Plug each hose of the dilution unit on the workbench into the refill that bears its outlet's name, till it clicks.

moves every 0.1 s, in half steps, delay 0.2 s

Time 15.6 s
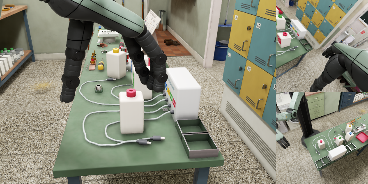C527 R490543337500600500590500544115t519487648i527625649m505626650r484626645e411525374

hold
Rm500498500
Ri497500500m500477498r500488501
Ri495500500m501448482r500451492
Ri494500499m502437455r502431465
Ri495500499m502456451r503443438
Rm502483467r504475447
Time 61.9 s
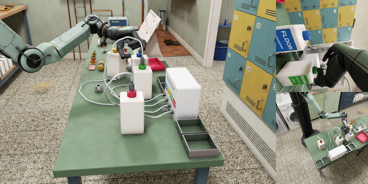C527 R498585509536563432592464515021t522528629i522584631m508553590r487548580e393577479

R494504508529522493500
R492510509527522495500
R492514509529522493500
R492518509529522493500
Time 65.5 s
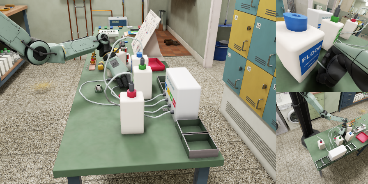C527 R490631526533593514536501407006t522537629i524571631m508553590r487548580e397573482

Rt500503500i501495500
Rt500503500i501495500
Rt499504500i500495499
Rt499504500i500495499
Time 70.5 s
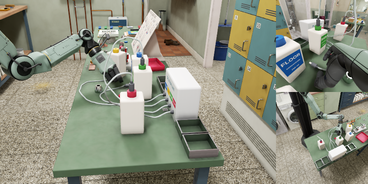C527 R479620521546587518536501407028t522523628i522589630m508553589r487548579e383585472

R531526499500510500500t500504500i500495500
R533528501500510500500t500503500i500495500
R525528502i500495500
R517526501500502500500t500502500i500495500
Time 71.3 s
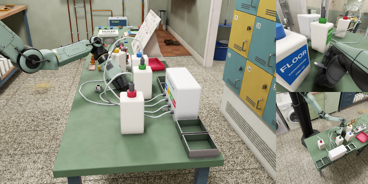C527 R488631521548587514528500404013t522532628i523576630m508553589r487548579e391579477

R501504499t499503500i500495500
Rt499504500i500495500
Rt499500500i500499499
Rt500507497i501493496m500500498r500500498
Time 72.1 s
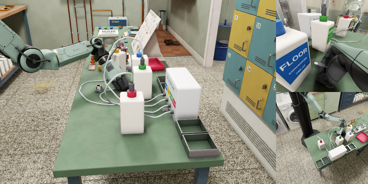C527 R489632521548587515528501404004t523538627i524569630m508553586r487548577e391579477

R499502499500500500500i498484491m500500496r500500497
Rt502517492m500500496r500501497
hold
Rt502518492m500500497r500501497
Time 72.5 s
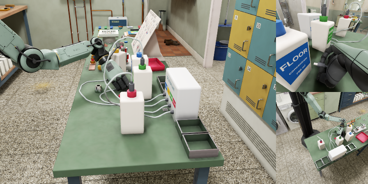C527 R489631521548587515528501404003t522538628i525569630m508553581r487548573e391579477

R499498499i504483490m500500497r500501497
R496482498
R493462498t503515494i503485492m500501498r500501498
R489450499497498503500t503511496i502489495m500501498r500501498
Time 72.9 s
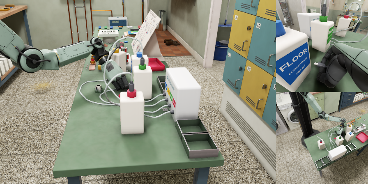C527 R488631521548587515528501404003t521539628i524569630m508553577r486550569e391579477

R485440498493494504500t502508497i501491496m500501498r500502499
R480422499490490506500t502509497i502490495
R477410501484488509500t502511495i502488493
R478404506480484510500t503513494i503486492m500500501
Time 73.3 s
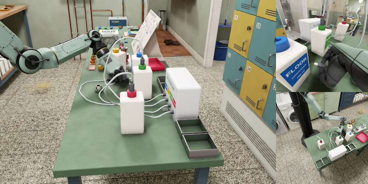C527 R485619520545588513531498405004t521538628i524569631m508554575r486552567e389580477

R485412508478478511500t502515493i503485491
R498432510475476511500t503517492i504483490
R508452512472476511500t503518492
R515466514474474510500
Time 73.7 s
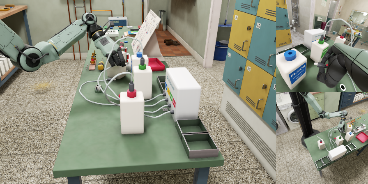C527 R481599521537593506545487412004t521538628i524569631m508554576r486552567e391577481

R517472517475474508500
R516474515475474508500
R516474515475474508500t503515493i503485491
R518476514475474508500t502511496i502489494m500500499r500500499
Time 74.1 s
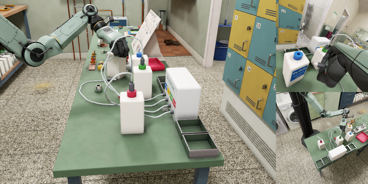C527 R484591524529595493563475427004t521538628i524569631m508554576r486552567e394573485

R519476515477474510500t502508497i501491495
R516476515475474511500
R516474515475472508500r500500501
R516476515475472508500
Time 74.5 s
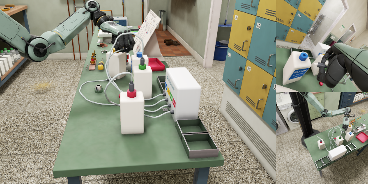C527 R488586526524595480578469446004t522538628i524569631m508554575r486552566e396569488

R516476515475474508500
R516476515475474508500
R515478514477474510500
R516480512477474510500
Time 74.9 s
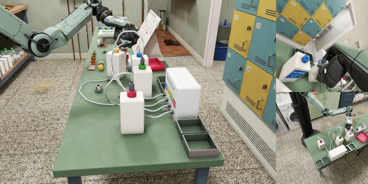C527 R491580529523591466590467471005t522538628i524569631m508554575r486552567e398566491

R518488511475474508500
R516494512475474508500
R516498512477474510500
R518504511477472510500
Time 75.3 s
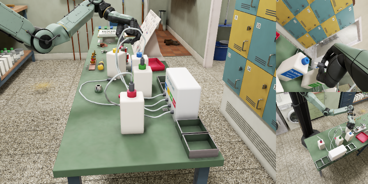C527 R495577531524585454595470495005t522538628i524569631m508554575r486552567e400563493

R518506511475472508500
R518504511475474508500m500500501
R518504511475474508500
R518506508477474510500
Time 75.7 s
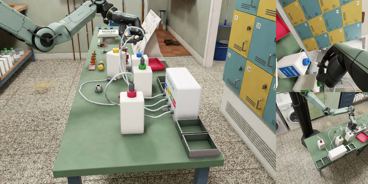C527 R499577534529577443596480520005t523538628i524569631m508554575r486552567e402562493

R517506507478474509500
R517504507480476507500
R512506505483480507500
R510504505487486506500
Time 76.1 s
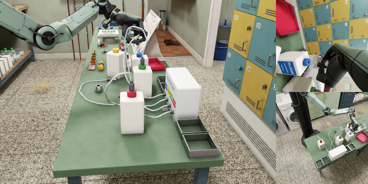C527 R503578535535568436591492542005t523538628i524569631m508554576r486552567e403561493

R505502503493490504500
R504500502497494503500
hold
hold
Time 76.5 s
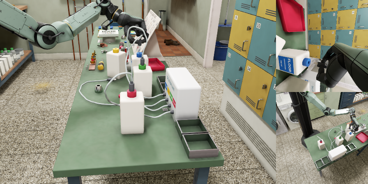C527 R506579536539564434586500551005t523538628i524569631m508554576r486552567e404560493

R499504501495500497500
R499510501489500494500
R497514503486500494500
R500514503483500493500t500510496i502489494
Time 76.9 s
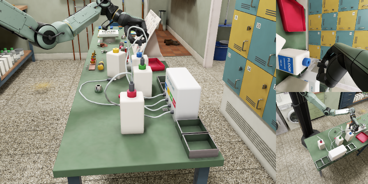C527 R506579536540562432586500551005t523538628i524569631m508554576r486552567e403560494

R501512501483500493500t500512495i502488493
R499512501486498494500t501514494i503486492
R499512501486498494500t501516493i503484491
R499510501489500494500t502515494i503485492
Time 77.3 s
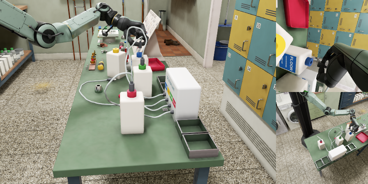C527 R506582536543551426586502551004t522538628i524569631m508554576r486552567e402559495

R500504503493500495500t502515493i501485491
Rt503517492i499484489
Rt503518492i501483489
Rt503516493i503484491
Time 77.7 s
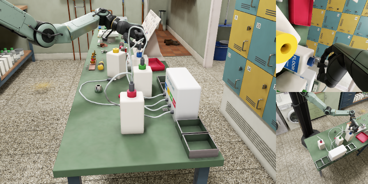C527 R506583536545544422586502551004t521538628i525568631m508554576r486552567e402559497

Rt502512495i502488493m500500499r500500499
Rt502508497i502492495
hold
R501502499
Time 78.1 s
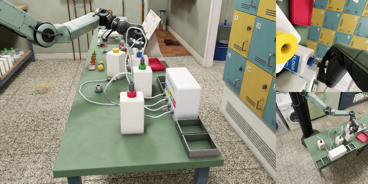C527 R506583536545544422586502551004t522538628i524568631m508554575r486552567e402559496

R504506499r500500501
R504508499
R500510500t500509497i501490495m500500501
R500512500t500508497i501491495
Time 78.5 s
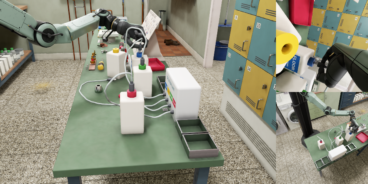C527 R506584536545544422586502551005t523538628i525569631m508554575r486552567e402559496

R500512500
R501510499t502510496i502489494
Rt502512495i502488493
Rt503514494i503486492
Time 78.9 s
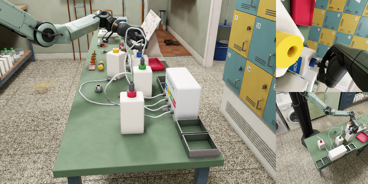C527 R506586536545544422586502551005t521538628i524569631m508554576r486552567e402559496

Rt503516493i503485491
Rt503517492i503483490
R500504500500500500500t503518492i502482489
R497510500501500499500t503517492
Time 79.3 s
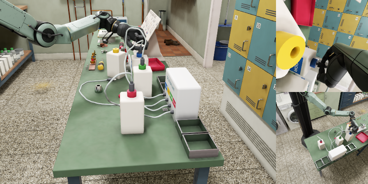C527 R506586536545544423586502551004t522539628i528569631m508554576r486552567e402559496

R497512500502500496500
R499512499503500495500
R500516497503500495500
R500518497503500495500
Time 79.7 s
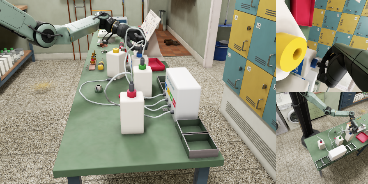C527 R506587536546545423586499551003t521539628i524569631m508554576r486552567e401560496

R500520497502500496500
R500524497500500494500
hold
R503522497499500499500
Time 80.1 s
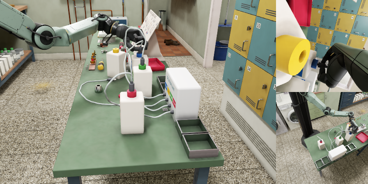C527 R506587536548545425586493551003t519539627i524569630m508554576r486552567e400561495

hold
hold
hold
R503512497497500505500
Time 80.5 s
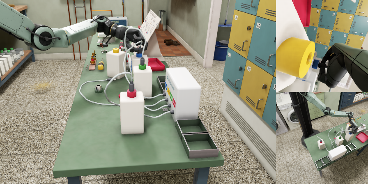C527 R506588536549545425586492551003t519539627i524568630m508554576r486552567e400562495

R504506499494500508500
R504502499492500509500
R503498500494500508500
hold
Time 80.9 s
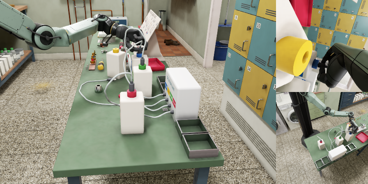C527 R506588536547545424586497551004t521538628i524568630m508554576r486552567e401561495

hold
hold
Rt502514494i503487493
R501502499t501505498i501495498
Rt500499500i499500500
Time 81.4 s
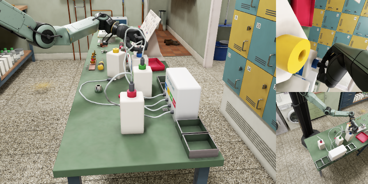C527 R506588536546544423586499551004t522538628i525568630m508554576r486552567e401560496

R500502500i499500500
R500500503i500500499
R498496507t500499499i500500499
R492488515t500497499i499502499
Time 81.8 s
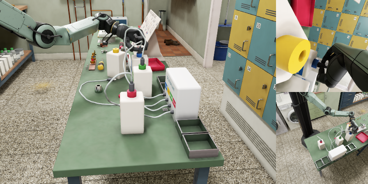C527 R506588537546544423586499551006t521537628i525570631m508554576r486552567e401560496

R484476527t500493500i498509499m500499504r500498503
R472466538504504499500t500490501i498513500m500498508r500499506
R462460544509508498500m500498509r500499506
R453452547517512495500t500498500m500500507r500499507
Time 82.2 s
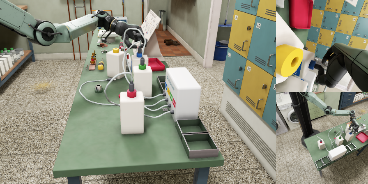C527 R502583542545545423587498550018t521529628i523579630m508553580r487551570e400556500

R446450545524516494500t501502500i500502500m500500505
R447452539527520495500m500500504r500498505
R450460531529522493500
R455470521527522492500
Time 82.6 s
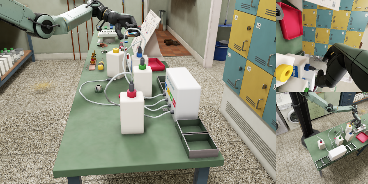C527 R491573552539556427591487538021t522528628i523584630m508552588r487549578e397551507

R461484510527522492500
R469498498529520493500
R475512487527520495500
R480522480527520495500
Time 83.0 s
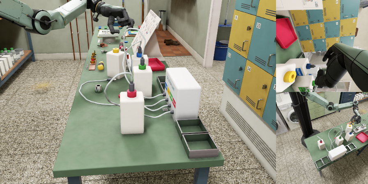C527 R481569555532570436595474519021t522528628i523584630m508552589r487548580e393550509

R483526478529520493500
R483528475529520493500
R482528473530520495500
R482528473530522495500
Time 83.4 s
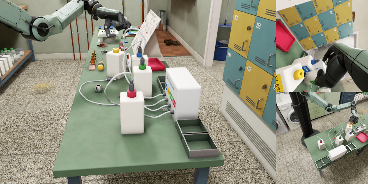C527 R477576551527582449595468498021t522528628i523584630m508552589r487548580e391557505

R482528473527522495500
R482528476527520495500
R480530475529520493500
R480530475529520493500
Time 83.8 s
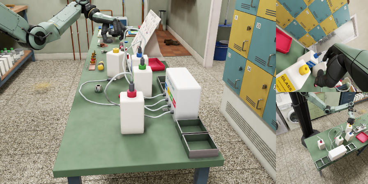C527 R472582546524591465591467475021t522528628i523584630m508552589r487548580e389565499

R482528473527520495500
R480528475527520495500
R480530475529520493500
R480532475529520493500
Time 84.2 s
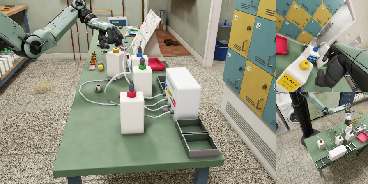C527 R468589541525595482584470454021t522528628i523584630m508552589r487548580e385572492

R480532475527520495500
R480532475529520496500
R482532476529520493500
R483538481527520492500
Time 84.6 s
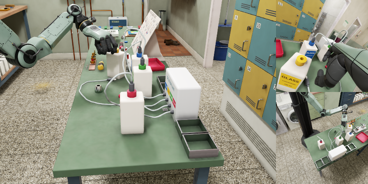C527 R464596537528596500574479436021t522528628i523584630m508552589r487548580e381579484

R487544485526520493500
R491548490524520494500
R495552494522518494500
R499556499520518493500
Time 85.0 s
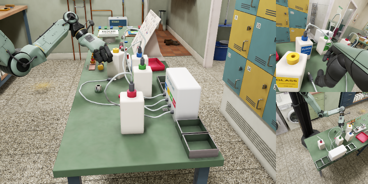C527 R461606534535592515562490422021t522528628i523584630m508552589r487548580e377585476

R499558501520518493500
R499546501517514495500
R500532500511510498500
R500516500506506498500
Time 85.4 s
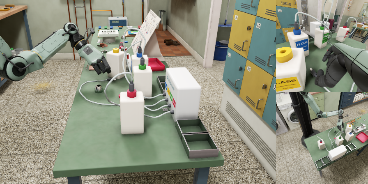C527 R461617534542588524551499414021t522528628i523584630m508552589r487548580e375587473

hold
hold
hold
R504512507t500501500i500498500
R508524515i500499500
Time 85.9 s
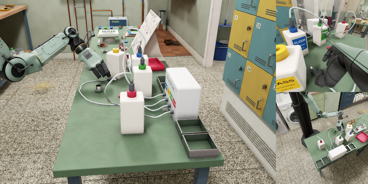C527 R461619534544586525548501412021t522528628i523584630m508552589r487548580e375587472

R512530516t500505499i500495499m500500499r500500499
R512530516500502500500t500501500i500499500m500501500r500500501
R511526512t500501500i500499500r500500501
R509520508t500506499i501494498m500500498r500500498
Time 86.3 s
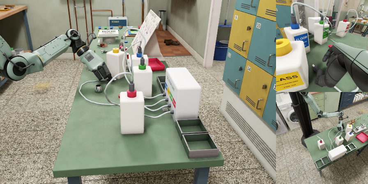C527 R463625537544587525548501412017t522531628i523581630m508552589r487548579e376585475

R510518505t500500501i500500501m499500500r500500499
R507516505t500499501i500502501m500500501
R504510502r500500501
Rr500500501
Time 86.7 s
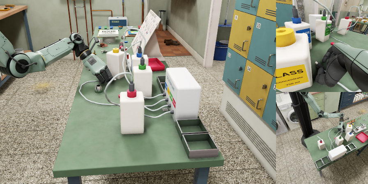C527 R465629539544586524547501412014t522533628i523579630m508552589r487548579e378584477

hold
R500498500
hold
hold
R500504500t500504500i500496500
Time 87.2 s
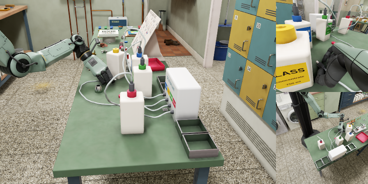C527 R465630539544586524547501412017t522531629i523581631m508553590r487548580e378584477

R500508500t500505500i500495500
R500508500i501495500
R500506500i501495500
Ri501495500
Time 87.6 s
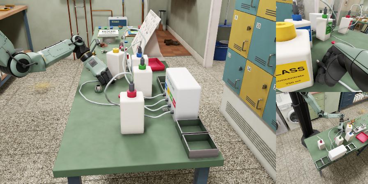C527 R465631539544586524547501412010t523535629i523577631m508553590r487548580e378584477

Rt500500499i500497499
Rt500507496i501492495m500500497r500500497
Rt501514493i502487492m500499496r500500496
Rt501515493i502487493m500500496
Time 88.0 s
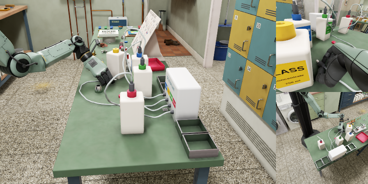C527 R465632539544586524547501412007t523536628i524573629m508553589r487548579e378584477

Rt501512496i502489496m500500496r500500497
Rt501509498i501491497m500500496r500500497
Rm500500496r500500497
Rt502511496i502489495m500500496r500501497
